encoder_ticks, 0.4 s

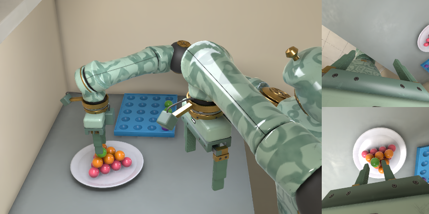R joints -47 109 72 94 137 -117 86, 530 -445 95, 0 -1 -100, -41 -91 1, 36. L joints 149 1 -86 83 -91 121 -135, 407 -66 282, 0 0 -100, 0 -100 0, 110. Torso joints 153. Base. Camera 704 502 813, -30 -79 -53, -93 36 -1
1512,3293,2872,3117,3611,714,3031,36,3742,2054,1069,2994,1008,3425,517,110,153,0,0,2048

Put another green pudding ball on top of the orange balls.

1641,3159,2836,3195,3694,558,3084,36,3742,2054,1069,2993,1008,3425,517,110,153,0,0,2048
